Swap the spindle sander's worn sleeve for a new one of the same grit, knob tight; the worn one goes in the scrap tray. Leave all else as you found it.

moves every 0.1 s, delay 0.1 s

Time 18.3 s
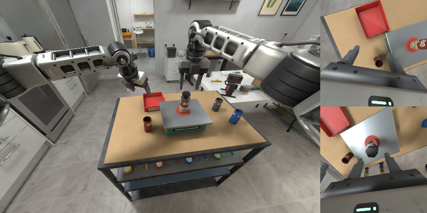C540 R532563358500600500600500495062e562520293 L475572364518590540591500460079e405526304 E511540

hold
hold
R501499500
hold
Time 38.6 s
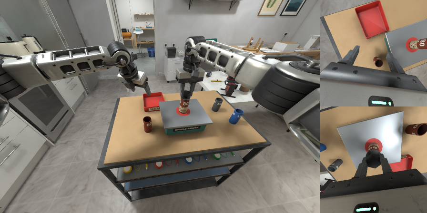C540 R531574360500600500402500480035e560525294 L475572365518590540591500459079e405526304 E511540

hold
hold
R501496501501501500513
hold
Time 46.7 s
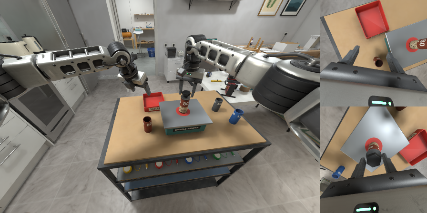C540 R531573360500600500419500559048e559525294 L475572365518590540591500459079e405526304 E511540

R500500500500553500500
R500500500500553500500
R500500500500552500500
R500500500500552500500
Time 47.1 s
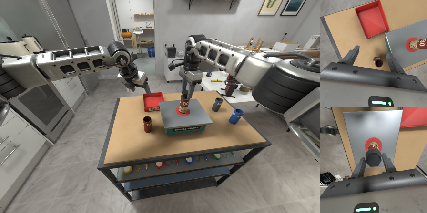C540 R531573360500600500487500599048e559525294 L475572365518590540591500459079e405526304 E511540

R500501500500553500500
R500501500500553500500
R500500500500553500500
R500500500500553500500
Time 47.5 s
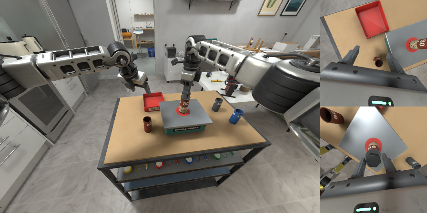C540 R531574360500600500562500578048e559525294 L475572365518590540591500459079e405526304 E511540

R500500500500552500500
R500500500500552500500
R500500500500553500500
R500500500500553500500
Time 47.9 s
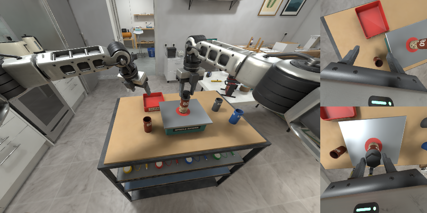C540 R531574360500600500600500509048e560525294 L475572365518590540591500459079e405526304 E511540

R500501500500553499500
R500501500500553499500
R499500500500553500500
R500500500500552500500
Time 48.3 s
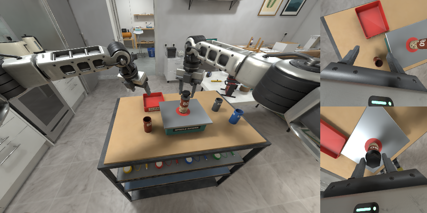C540 R531574360500600500575500434048e559525294 L475572365518590540591500459079e405526304 E511540

R500500500500552500500
R500500500500553500500
R500501500500553500500
R500501500500549500500
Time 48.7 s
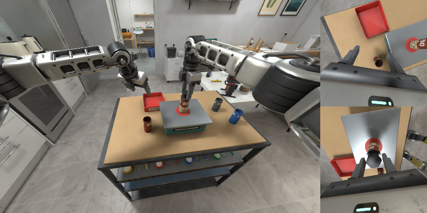C540 R531574360500600500505500400048e559524294 L475572365518590540591500459079e405526304 E511540

R500500500500530500500
R500500500500511500500
hold
R500500500500500500460
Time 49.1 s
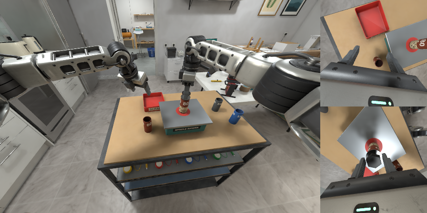C540 R531574360500600500468500405048e559524294 L475572365518590540591500459079e405526304 E511540

R500500500500499500460
R500500500500499500460
R501500500500500500490
R501500500500496500490
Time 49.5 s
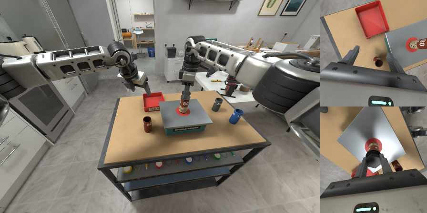C540 R531574360500600500468500405035e559524294 L475572365518590540591500459079e405526304 E511540

R500500500500478500490
R500500500500458500500
R500499500500449500500
R500499500500447500500
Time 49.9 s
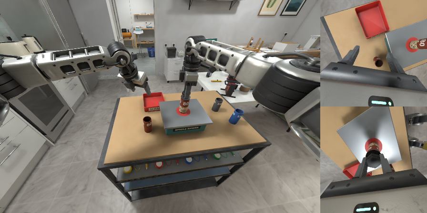C540 R531574360500600500511500401035e559525294 L475572365518590540591500459079e405526304 E511540

R501499500500447500500
R501499500500447500500
R501499500500447500500
R501499500500447500500
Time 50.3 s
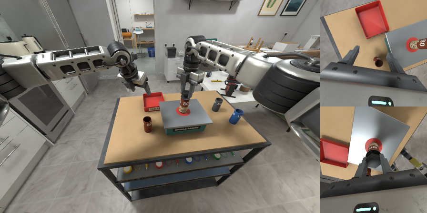C540 R531574360500600500579500439035e560525294 L475572365518590540591500459079e405526304 E511540

R501499500500447500500
R501498500500448500500
R501498500500448500500
R501498500500447500500
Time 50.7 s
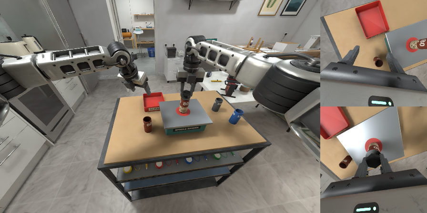C540 R531574360500600500599500515035e560525294 L475572365518590540591500459079e405526304 E511540

R501498500500447500500
R501498500500447500500
R501498500500447500500
R501497500500447500500
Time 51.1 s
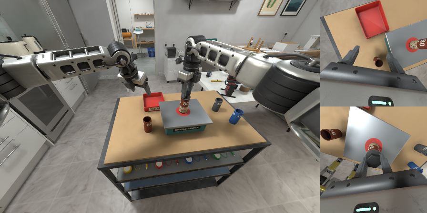C540 R531574360500600500557500582035e560525294 L475572365518590540591500459079e405526304 E511540

R501497500500447500500
R501497500500447500500
R501497500500448500500
R501497500500448500500
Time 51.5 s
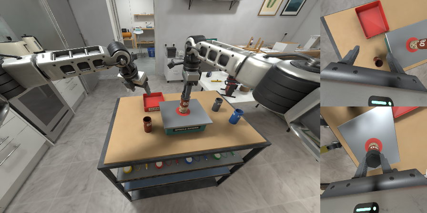C540 R531574360500600500481500598035e560525294 L475572365518590540591500459079e405526304 E511540

R501497500500447500500
R501497500500447500500
R501497500500447500500
R500499500500447500500
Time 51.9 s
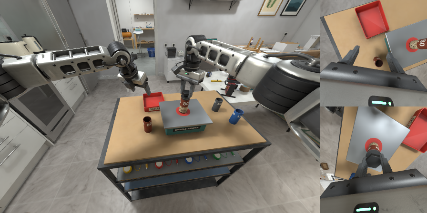C540 R531573360500600500416500554035e560525294 L475572364518590540591500459079e405526304 E511540

R500499500500447500500
R500499500500451500500
R500499500500470500500
R500500500500490500500
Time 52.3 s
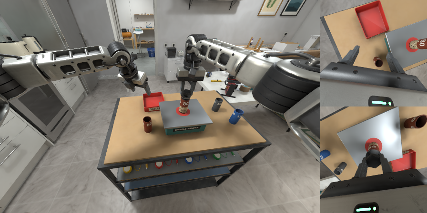C540 R531573360500600500401500484035e559525294 L475572365518590540591500459079e405526304 E511540

hold
hold
R500490500500500500508
R500479500
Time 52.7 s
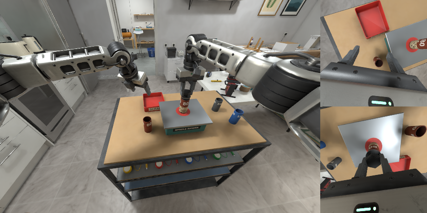C540 R531573360500600500402500480035e559524294 L475572365518590540591500459079e405526304 E511540

R501473500
R503472499 L503500499
R511476498503502500500 L515499497500502500500
R523482497506505499500 L530499494501504500500
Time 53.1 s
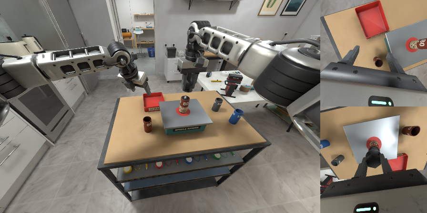C540 R532561360500600501402500480036e560518293 L476572364518590540591500459079e406526305 E511540

R538491496509508500500 L544499491501505500500
R548497494511510500500 L551498489501506499500
R552500493511511500500 L554498489501506499500
R551500493511510500500 L554498489501506499500e539496513
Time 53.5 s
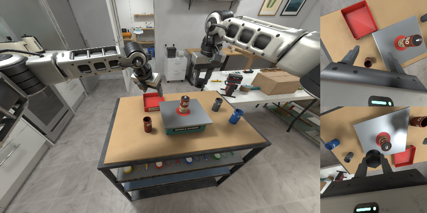C540 R553557357502598518400503496036e586517286 L499571359522589540587500451079e420526311 E511540

R550500493512510500500e548509473 L554498489501506499500e539495509
R550499493512510500500 L552498489502507499500
R543499494509509500500 L545499491501506499500
R532499496507507500500 L534498493501504499500
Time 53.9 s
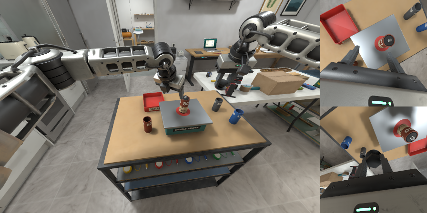C540 R572557355505594532400502509036e604520274 L520570355527588539582500443079e437524315 E511540

R516500498 L518499496
R505500499501501500500 L505500499500501500500
hold
L499500500
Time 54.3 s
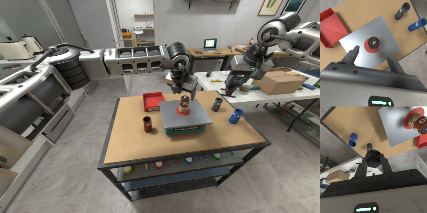C540 R578557354507593537401501514036e607521271 L526570354528588538581500441079e441524315 E511540

hold
hold
L504512506500500500494
L508524511500500500486
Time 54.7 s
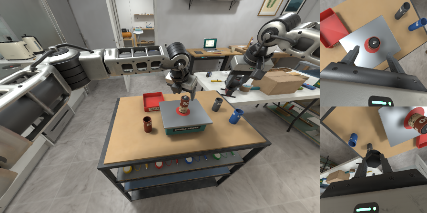C540 R578557354507593536401501514036e607521271 L527572355528588538581500441073e442525315 E511540

R500500501 L511532514
L511533515500500500495
L509529512
L507522509
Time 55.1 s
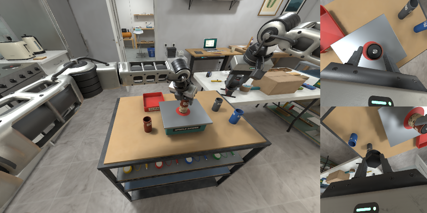C540 R578557354507593536401501514036e607521271 L532586361528588538581500441060e448533315 E511540

L503511505
L501503501
hold
L500500500501500500479
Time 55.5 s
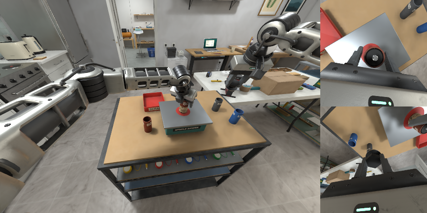C540 R578557354507593536401501514036e607521271 L532589362528588538581500441060e450535315 E511540

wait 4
L500500500500500500494
hold
hold
L500489500500500500505
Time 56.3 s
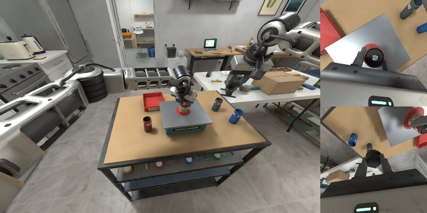C540 R578557354507593536401501514036e607521271 L532589362528588539581500441044e450535315 E511540

L500477500
L500465500
L500457500
L500453500
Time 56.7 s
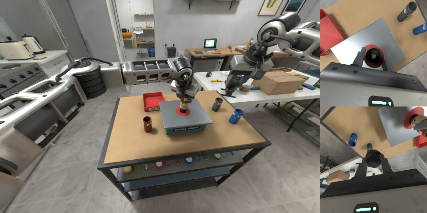C540 R578557354507593536401501514036e607521271 L532577362528588539581500441044e450528315 E511540

L498454501
L488463508499499500500
L476476516499498500500
L467496523500497500500
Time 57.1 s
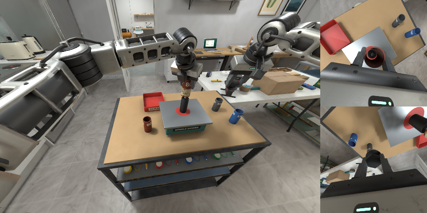C540 R578557354507593536401501514036e607521271 L529559364528588539581500442044e447520315 E511540

L461514527501496500500
L459522528500496500500
L459523527500497500500
L459522527500497500500
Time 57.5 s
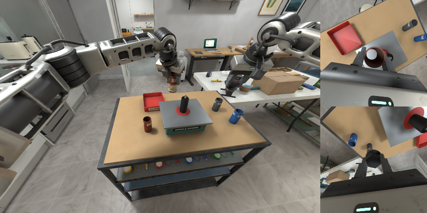C540 R578557354507593536401501514036e607521271 L512564376526588540584500446044e436525315 E511540

L459522527500496500500
L460524527500496500500
L462527526501496500500
L467533522
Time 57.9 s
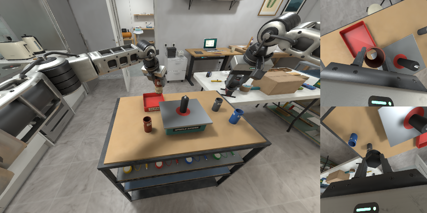C540 R578557354507593536401501514036e607521271 L494575388524588541587500451044e430531314 E511540

L473538518
L481534513
L488526508
L495514503
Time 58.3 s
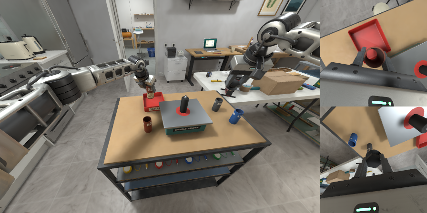C540 R578557354507593536401501514036e607521271 L483590395523588542588500452044e429539313 E511540

hold
hold
L500500500
hold
L500505500
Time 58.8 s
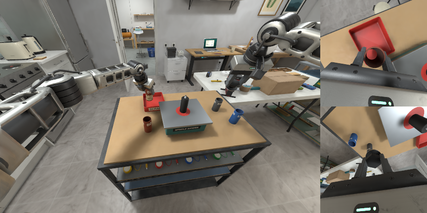C540 R578557354507593536401501514036e607521271 L482593396523588542588500452044e429539313 E511540

L500513501
L500522502
L500529502
L500531500
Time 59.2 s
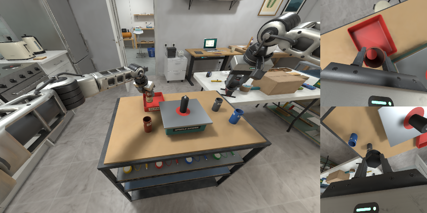C540 R578557354507593536401501514036e607521271 L482600397523588542588500452044e431544313 E511540

L500526500
L500519500
L500513500
L500507500
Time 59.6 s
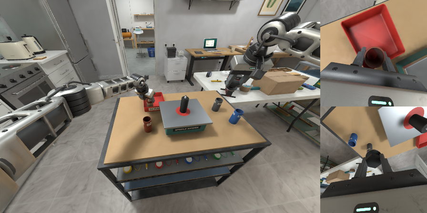C540 R578557354507593536401501514036e607521271 L482610396523588542588500452044e433548313 E511540

L499503500
L499501500
hold
hold
L500501500499500500521
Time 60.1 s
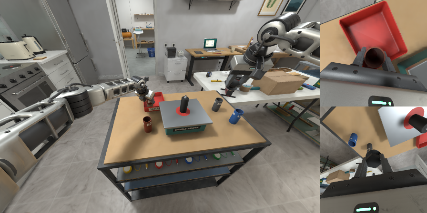C540 R578557354507593536401501514036e607521271 L482611397523588542588500452044e433549313 E511540

hold
hold
hold
L500492499
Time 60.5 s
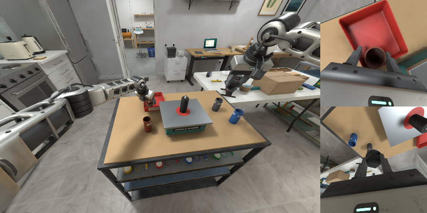C540 R578557354507593536401501514036e607521271 L482612397523588542588500452065e434549313 E511540

L499480498
L498467495e484480501
L498457490
L497461479500499500503
